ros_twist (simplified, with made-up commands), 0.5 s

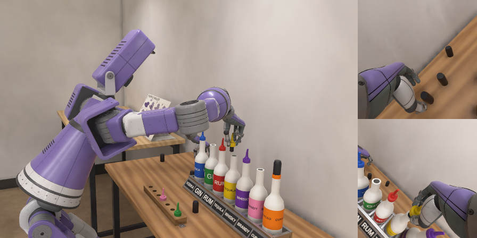R 574 -208 312, 0 0 -100, 98 21 0, 21, tips 15 26 124, 25 62 126, 6 63 125, -11 43 55. L 692 234 82, 0 0 -100, -97 25 0, 52, tips 15 -13 124, 24 -80 126, 6 -81 126, -10 -40 66. Base. Camera -205 -1298 703, 43 88 -22, 90 -43 2

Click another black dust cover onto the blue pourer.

right_twist: {linear: {x: 0.013, y: -0.009, z: 0.005}, angular: {x: 0.00, y: 0.00, z: 0.00}}
right_gripper: {position: 0.006}
right_thumb: {thumb_x: 0.000, thumb_y: -0.016, thumb_z: 0.006}
right_index: {index_x: 0.000, index_y: 0.007, index_z: 0.002}
right_middle: {middle_x: 0.000, middle_y: 0.008, middle_z: 0.004}
right_ring: {ring_x: 0.000, ring_y: 0.000, ring_z: 0.000}
left_twist: {linear: {x: 0.000, y: 0.000, z: 0.000}, angular: {x: 0.00, y: 0.00, z: 0.00}}
left_gripper: {position: 0.053}
left_thumb: {thumb_x: 0.000, thumb_y: 0.000, thumb_z: 0.000}
left_index: {index_x: 0.000, index_y: 0.000, index_z: 0.000}
left_middle: {middle_x: 0.000, middle_y: 0.000, middle_z: 0.000}
left_ring: {ring_x: 0.000, ring_y: 0.000, ring_z: 0.000}
cmd_vel: {linear: {x: 0.000, y: 0.000}, angular: {z: 0.000}}
